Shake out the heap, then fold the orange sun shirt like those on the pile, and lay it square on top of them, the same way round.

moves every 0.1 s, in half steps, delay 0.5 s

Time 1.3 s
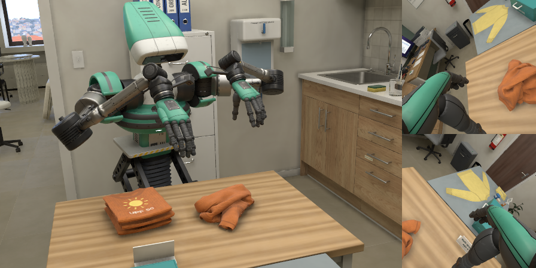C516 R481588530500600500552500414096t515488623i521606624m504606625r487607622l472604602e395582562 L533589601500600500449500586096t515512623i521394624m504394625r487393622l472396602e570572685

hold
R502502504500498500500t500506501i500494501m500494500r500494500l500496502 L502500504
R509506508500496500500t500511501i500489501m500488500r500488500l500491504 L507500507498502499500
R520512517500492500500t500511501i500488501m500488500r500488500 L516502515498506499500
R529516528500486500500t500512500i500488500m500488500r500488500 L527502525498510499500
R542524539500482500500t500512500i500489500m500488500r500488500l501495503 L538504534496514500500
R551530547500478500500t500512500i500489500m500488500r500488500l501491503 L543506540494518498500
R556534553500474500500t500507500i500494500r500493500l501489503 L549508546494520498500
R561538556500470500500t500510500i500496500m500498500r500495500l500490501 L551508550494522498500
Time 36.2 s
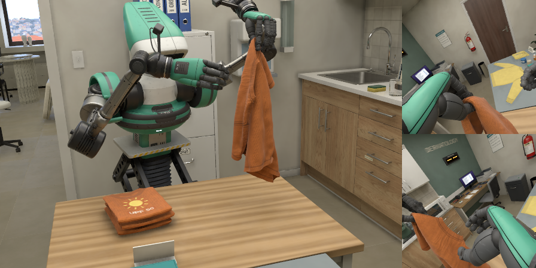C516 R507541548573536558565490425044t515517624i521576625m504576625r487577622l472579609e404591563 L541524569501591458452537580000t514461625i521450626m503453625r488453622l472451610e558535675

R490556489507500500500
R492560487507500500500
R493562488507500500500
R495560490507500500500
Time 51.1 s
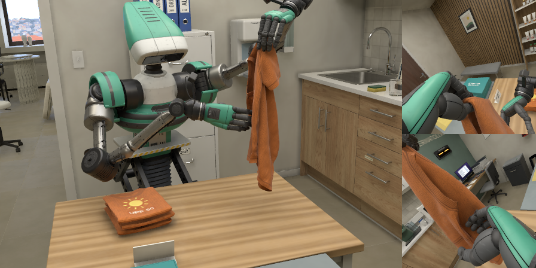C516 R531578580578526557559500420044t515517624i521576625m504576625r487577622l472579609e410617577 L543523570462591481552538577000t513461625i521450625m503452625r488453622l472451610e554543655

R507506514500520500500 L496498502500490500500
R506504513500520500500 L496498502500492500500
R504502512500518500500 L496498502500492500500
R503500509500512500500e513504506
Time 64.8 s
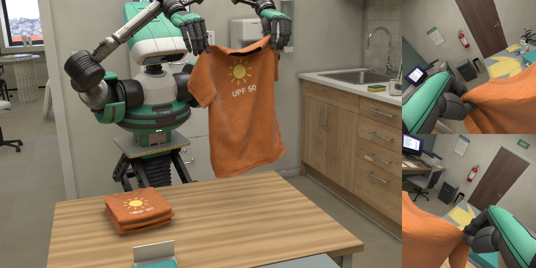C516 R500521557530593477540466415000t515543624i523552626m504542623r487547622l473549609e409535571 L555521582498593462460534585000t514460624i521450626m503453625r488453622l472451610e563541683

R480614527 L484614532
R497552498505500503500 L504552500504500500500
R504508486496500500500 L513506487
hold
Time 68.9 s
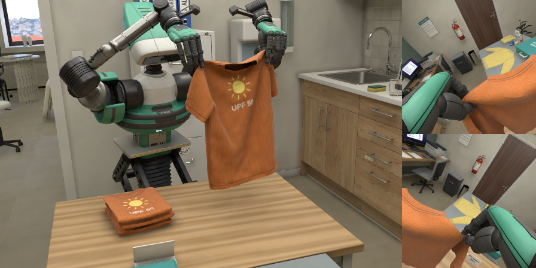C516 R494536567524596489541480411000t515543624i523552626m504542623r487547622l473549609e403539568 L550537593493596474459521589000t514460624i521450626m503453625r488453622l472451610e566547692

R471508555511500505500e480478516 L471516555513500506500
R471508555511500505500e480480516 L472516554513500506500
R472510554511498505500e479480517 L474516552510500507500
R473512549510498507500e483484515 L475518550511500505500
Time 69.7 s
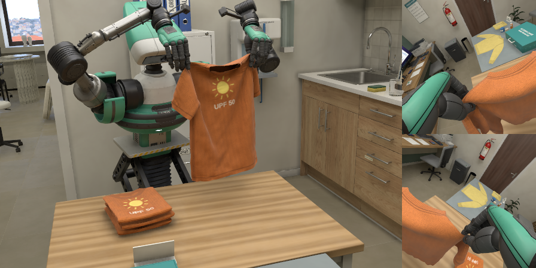C516 R482540589518598503542495409000t515543624i523552626m504542623r487547622l473549609e393529575 L539542615486598489457505590000t514460624i521450626m503453625r488453622l472451610e566550703

R490516520503500502500 L490522520505500503500
R494518513503500502500 L494524513
R498524503 L498530503
R503530495 L503534495
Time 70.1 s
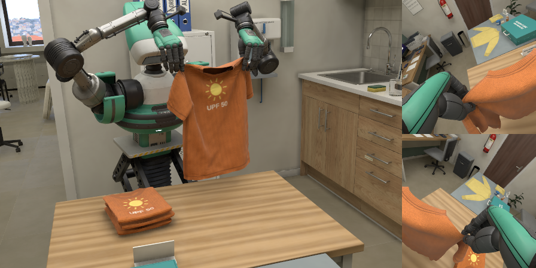C516 R478542597515598509542501409000t515544623i523552626m504542623r487547622l473549609e391528576 L535546624484599494457499590000t514460624i521450626m503453625r488453622l472451610e566552707

R506540487 L506542487
R508546481 L509546482
R510552478 L510550478
R512552474e492522487 L511550476
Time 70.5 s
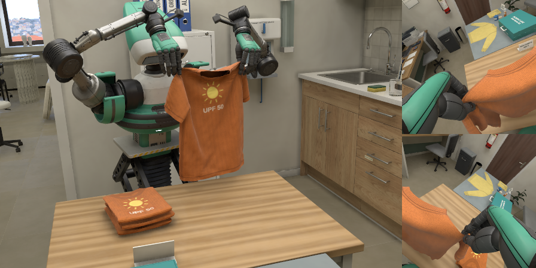C516 R476546602514598512542505409000t515544623i523553626m504542623r487547622l473549609e391528576 L533551628482598497457495590000t514460624i521450626m503453625r488453622l472451610e566554710

R514550471e492522487 L513550473
R515548467e494524487 L515548469500502500500
R518548461e495526485 L517548463
R521548456498500499500 L520548458498500499500
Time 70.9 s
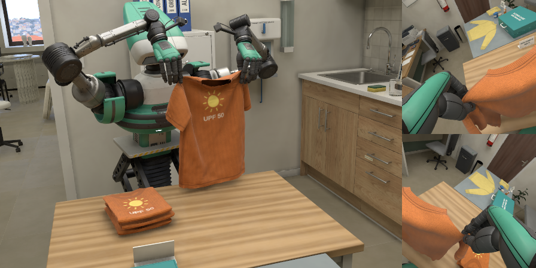C516 R477555599513598512542505410000t515544623i523553626m504542623r487547622l473549609e390533573 L534560626482598497457495590000t514460624i521450626m503453625r488453622l472451610e566559713

R524548449 L522546452
R524550444497500498500 L524546449497500498500
R526550441 L526546445e506500480
R527548439497500498500e510536485 L527548444497500498500
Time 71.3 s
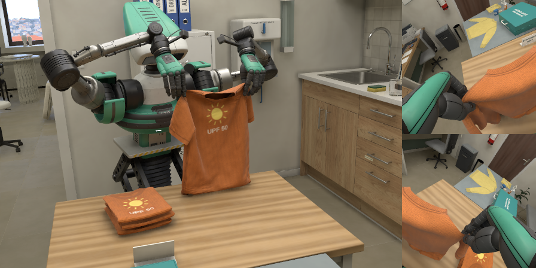C516 R480565593513598512542506410000t515544623i523553626m504542623r487547622l473549609e389538570 L537570620482598497458495591000t514460624i521450626m503453625r488453622l472451610e566561712

R530548436497502498500 L528546442
R531550434497502498500 L527548439497500498500
R532550432497500498500 L529548437
R531548434 L529548437
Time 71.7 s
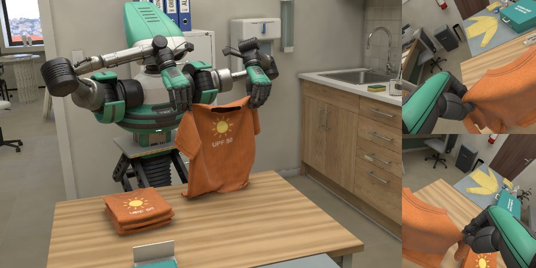C516 R485575582514598511543504410000t515544623i523553626m504542623r487547622l473549609e389544567 L541580609482598496458496591000t514460624i521450626m503453625r488453622l472451610e568562708

R530548436497500498500 L529548440497498498500
R529548437 L528546442
R528550442 L527546444
R527548444 L525546447498500499500e501506458
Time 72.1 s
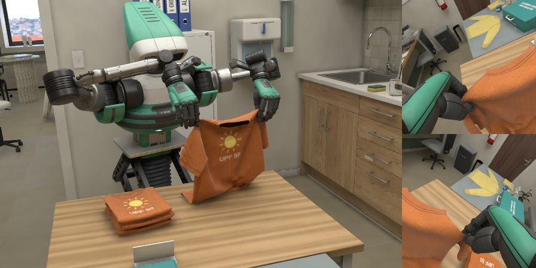C516 R491585569515598509542502409000t515544623i523553626m504542623r487547622l473549609e391551565 L547590597483598495458498591000t514460624i521450626m503453625r488453622l472451610e569562700

R526550445e520518494 L523548450e499504461
R525550447 L523546450
R524550449497500501500 L523546450498500499500
R524552449 L523550453
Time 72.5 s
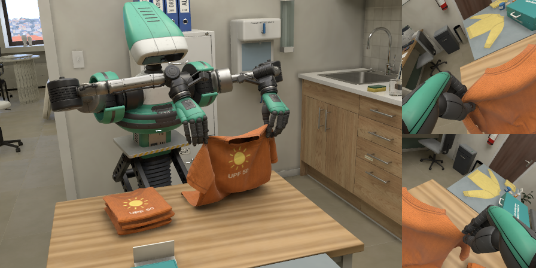C516 R497595556515598508543501410000t515544623i523553626m504542623r487547622l473549609e394556563 L553600585484599494458499591000t514460624i521450626m503453625r488453622l472451610e570564691

R524552449 L523548453
R525550447 L523550453499500497500
R524550449497502501500 L520548454
R523552453 L519548455
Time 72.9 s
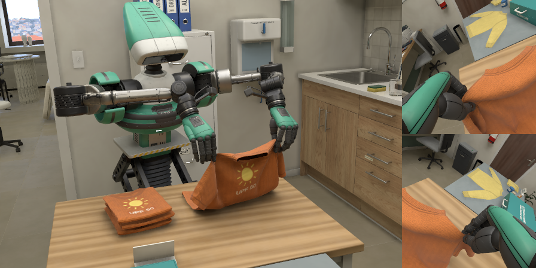C516 R503606545515599508543501410000t515544623i523553626m504542623r487547622l473549609e399560562 L558609574484599494458499591000t514460624i521450626m503453625r488453622l472451610e569566682

R522550455499500502500 L518546457499500497500e487512454
R520548458499500502500 L518546461
R519546460 L517542463500498496500
R517544463497502501500 L516542465
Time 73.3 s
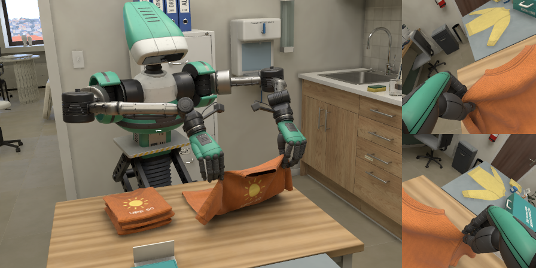C516 R507615535515599508543501410000t515544623i523553626m504542623r487547622l473549609e403564561 L562618565485599494458499591000t514460624i521450626m503453625r488453622l472451610e568568675

R516546465 L515540467501500498500
R516546468499500502500 L515542469501500498500
R516548468499500502500 L515542469
R516548468498500503500 L512544470499500497500
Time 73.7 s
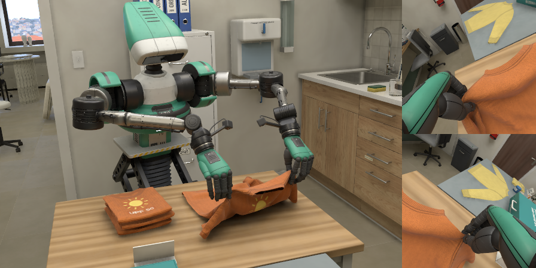C516 R512627525513599507543501410000t515544623i523553626m504542623r487547622l473549609e412570561 L567629555486599494458500591000t514460624i521450626m503453625r488453622l472451610e565573664

R513546468 L512544470499500497500
R513544473497500501500 L513542473500500496500
R511538476497500501500 L511536476
R509534479 L508530481
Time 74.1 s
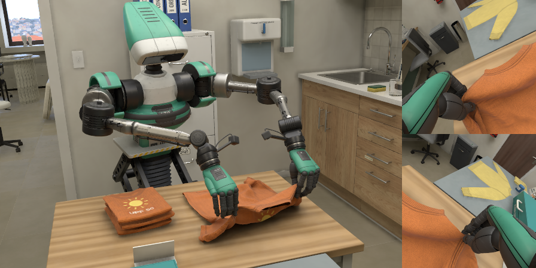C516 R515636517512599506543501410000t515544623i523553626m504542623r487547622l473549609e419575563 L570638548488599495458499591000t514460624i521450626m503453625r488453622l472451610e561577656

R507524485 L507522485
R505516492 L505514492501500498500
R503506495 L502506497
hold
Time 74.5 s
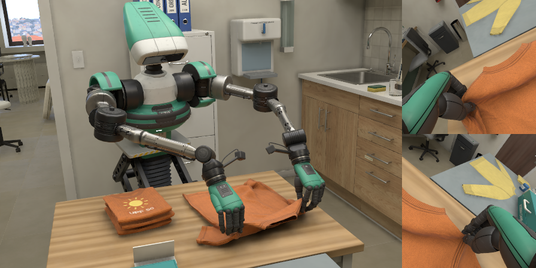C516 R518646511510599505543501410000t515544623i523553626m504542623r487547622l473549609e427581566 L573647542490599496458500591000t514460624i521450626m503453625r488453622l472451610e555583648

hold
L500498500498500499500
hold
hold
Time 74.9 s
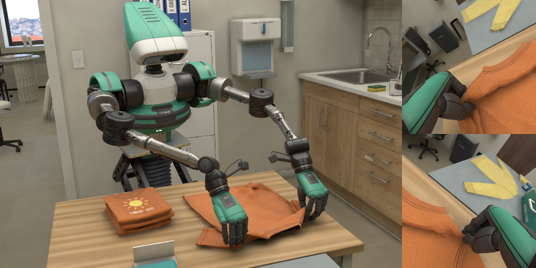C516 R520651508510599505543500410000t515544623i523553626m504542623r487547622l473549609e431584567 L574651540490599496458499591000t514460624i521450626m503453625r488453622l472451610e552585645

hold
hold
L500500500
hold
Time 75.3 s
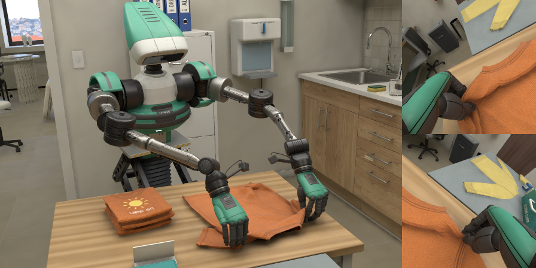C516 R520651508510599505543500410000t515544623i523553626m504542623r487547622l473549609e431584567 L574651540491599496458500591000t514460624i521450626m503453625r488453622l472451610e552585645

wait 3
Rt504529485
R501498498t503520490i497484493m500502500r500505501l498505501 L501498498t504475488i499513494m501503497r499495501l499495501
R502498497t501498498i499506500m499519503r499513501l497515502 L502498497t502499497i500493500m500486500r499480502l497484502
R503500495t500477501i499519500m499532503r498527500l499527500 L503500495t501520501i500478501m500476502r498470502l499474501
R504500493t501473503i498522500m500528503r500521500 L504500493t500527501i498476500m501476500r500479499l501475499
R504498493t500471502i498517499m501516500r502513499 L504498493t500526501i498482499m502485499r502491498
R504498493t500487500i499510499m501509500r502508499l502508499 L503498492t500512500i499489499m501491499r502495498l502493498
R504498493t500496499r501506499 L504498493t500503500i499495500l501497499
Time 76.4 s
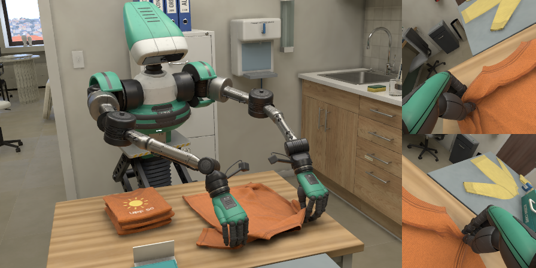C516 R520651508510599505543500410000t515544623i523554627m504546623r487552623l471555611e431584568 L574651539491599495458500591000t515458623i524449626m503449625r487447623l471446611e552585645

R504498493m500504500 L504498493
R503498495t500501500 L503498495
R502498497 L502500497
R502496497499500502500 L501496498
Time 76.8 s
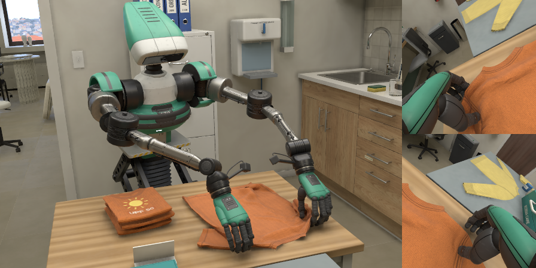C516 R521651506510599505543500409042t515516625i521575626m504573625r487573622l471577610e433584569 L575651538491599495458500591042t515484624i521426625m504426625r487426622l472422610e551586643

R501488498 L500488500
R499478502 L500478500501500498500
R497462501499498502500 L501464503502500497500
R496452502498496503500 L501452503502500497500e513466506
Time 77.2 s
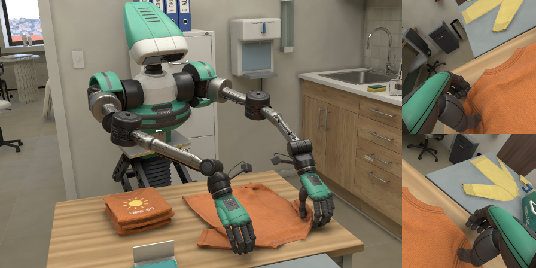C516 R521651505510599505543500410047t515516624i521578626m504578625r488578622l473581609e436585570 L576651536491599495458500591047t515485624i521422626m504423625r488422622l473420609e548586641

R494442501497496505500 L501442503502500497500
R494438501497496505500 L501438503502500497500
R496440502498496503500 L501440506500500496500
R493446503501494503500 L502444508500500496500
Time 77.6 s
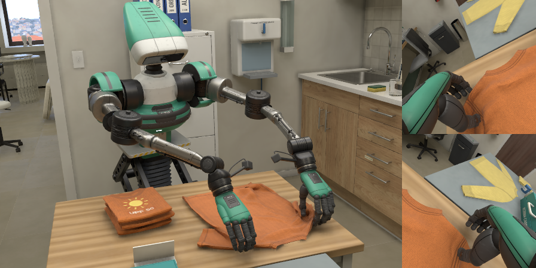C516 R522648505509600504543500410047t515516624i521578626m504578625r488578622l473581609e436584570 L576648536491600496458500591047t515485625i521422626m504423625r488422622l473420609e549585641

R490452508501492503500 L499452513
R485456512499492502500 L496454521501502498500
R479456517499490502500 L490456534501504498500
R472454525499486502500 L486454548501506498500
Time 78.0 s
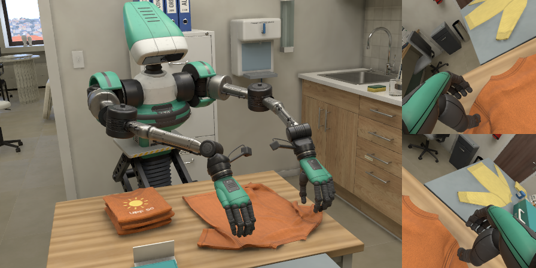C516 R520635505506600502546500411047t515516624i521578626m504578625r488578622l473581609e432576567 L576635537494600497458500591047t515485625i521422626m504423625r488422622l473420609e552577643

R466454535499482502500 L481454562501508498500
R461454542499482502500 L479454570501510498500e537468572
R456454546499480502500 L474452576501512498500
R451454549499478502500 L472454584503512499500
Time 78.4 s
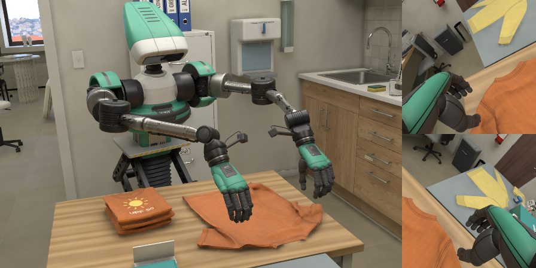C516 R518627507504600502550500413047t515516624i521578626m504578625r488578622l473581609e428573565 L576627540496600498459501591047t515485625i521422626m504423625r488422622l473420609e555573647

R449458553501478503500 L470456590503514499500
R448458555501478503500 L468456594502514501500
R450460556501476503500 L467458595502514501500
R450460556500476500500 L468460594503514499500e509494589
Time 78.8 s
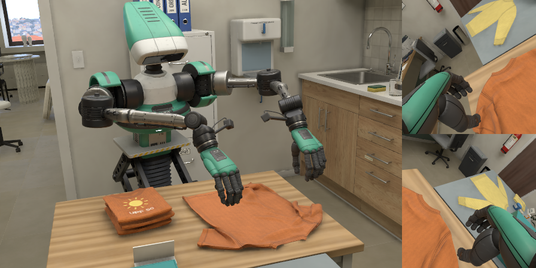C516 R510616515503600501561499421047t515516624i521578626m504578625r488578622l473581609e412566562 L571617555498600498465501594047t515484625i521422626m504423625r488422622l473420609e565566664

R451466554502478501500 L470464590503514499500e503494583
R451468549502480501500 L471468586502514501500e499498583
R456470546501480503500 L472470580502514501500
R461474542499482502500 L475472572503512499500
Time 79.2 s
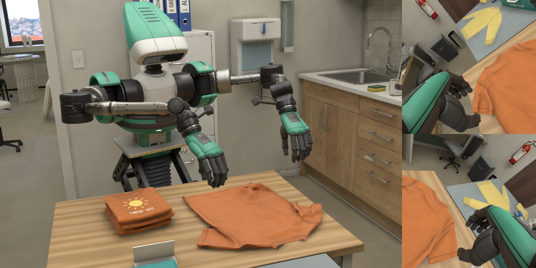C516 R500608526501600500573499432047t515516624i521578626m504578625r488578622l473581609e398563561 L565608574499600499474501596047t515484625i521422626m504423625r488422622l473420609e569564682

R467480536502486501500 L479478562503510499500
R472482529502488501500 L482482550502508501500
R481488521502490501500 L487488535502506501500
R489492514 L493492522
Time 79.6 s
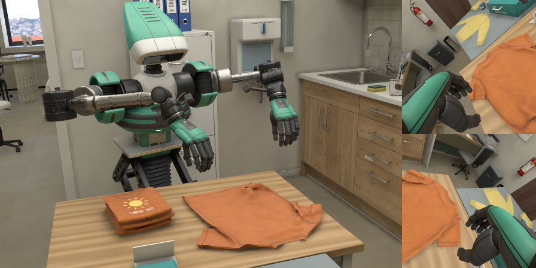C516 R490601536501600500582499443047t515516624i521578626m504578625r488578622l473581609e385561563 L559601591500600499483501599047t515484625i521422626m504423625r488422622l473420609e569564699

R494496506500498500500 L498496511
L500498504
hold
hold
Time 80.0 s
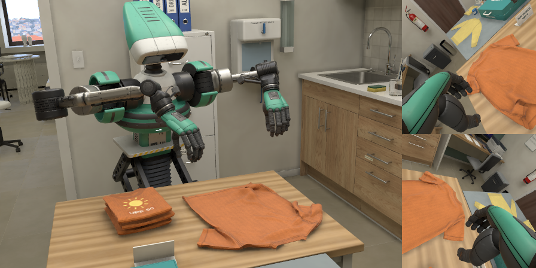C516 R484598542500600500587500451047t515516624i521578626m504578625r488578622l473581609e379561565 L555598602500600500489500599047t515484625i521422626m504423625r488422622l473420609e568565708

R505502508500498500500t500501500i500499500r500496500l500496500 L502502497500502500500
R512504515500496500500t500509499i500495499m500498499 L507506493500506500500
R523506527500492500500t500503500i500497500m500498500r500498500l500499500e515494495 L511512486500508500500
R533510538500490500500t500506500i500497500m500498500r500499500l500499500e523492494 L517516480500510500500e504500483
R541514550500486500500t501513498i500492499m500495500e532496492 L522522474500514500500e504498479
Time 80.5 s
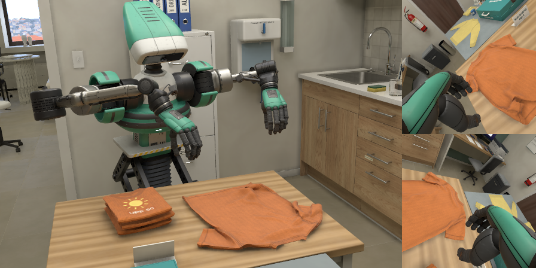C516 R483597543500600500587500452047t515516624i521578626m504578625r488578622l473581609e378561566 L555597604500600500489500599047t515484625i521422626m504423625r488422622l473420609e568566710

R549514560500482500500t500501500i500499500m500499500e537496491 L526520467498516499500
R554522568500480500500t499495500m500499500 L527530465500518500500
R559524574500480500500 L531532463500520500500
R563524576500478500500i500502500 L533534460500522500500
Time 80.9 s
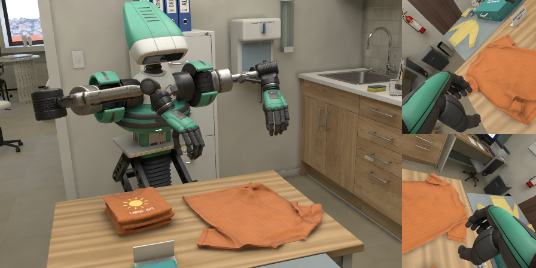C516 R486598547500600500589500455040t515521624i521575625m504576625r488575622l473578609e381561565 L556599602500600500493500600047t515484625i521422626m504423625r488422622l473420609e568566707

R563526579500476500500 L533536460499522502500
R563526576501476498500 L532536459499522502500
R561526575501478498500 L532536459498522499500e502502453
R559528571501480498500 L529536462498520499500
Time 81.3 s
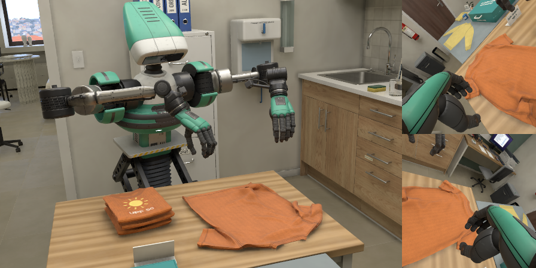C516 R496602559500600500594500466036t515522624i521573625m504574625r488575622l473577609e390560563 L562604595500600500505500600047t515484625i521422626m504423625r488422622l473420609e569566701

R555528566500480500500 L527534465500518500500
R548528558500482500500 L522534469500518500500
R542528549500484500500 L518532471498516499500
R536528540501486498500e541508507 L515532476498514499500
